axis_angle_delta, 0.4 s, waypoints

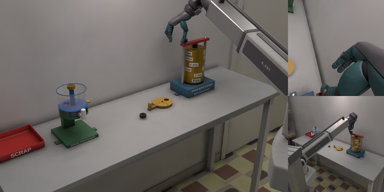R 707 -299 285, 0 -1 -100, 92 40 -1, 40, tips 22 19 123, 21 74 123, 4 74 123, -13 75 120, -27 76 107. Camera -3 1144 765, 47 -77 -44, -85 -52 0

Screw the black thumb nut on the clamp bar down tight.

position: 0.4 -2.9 -0.1; rotation: -0.33 -0.77 0.54 0.2; gripper: 3.3; thumb: -1.0 0.6 -0.1; index: 0.0 0.0 0.0; middle: 0.0 0.0 0.0; ring: 0.0 0.1 0.0; little: 0.0 0.0 0.0
